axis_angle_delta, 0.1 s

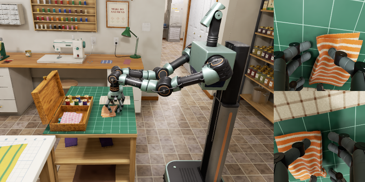R 643 -52 892, 0 2 -100, -99 12 0, 32, tips 0 -25 146, 12 24 147, -12 24 147. L 651 50 892, 0 -2 -100, 100 9 0, 32, tips 0 25 145, 12 -24 147, -12 -24 147. Base. Camera 569 1316 1582, -4 -92 -40, -100 3 3

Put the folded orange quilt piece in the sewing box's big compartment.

right position: -0.1 0.0 -0.7; rotation: -0.38 0.06 -0.92 0.3; thumb: 0.0 0.0 0.0; index: 0.0 0.0 0.0; middle: 0.0 0.0 0.0
left position: 0.0 0.0 -0.7; gripper: 3.2; thumb: 0.0 0.0 0.0; index: 0.0 0.0 0.0; middle: 0.0 -0.1 0.0
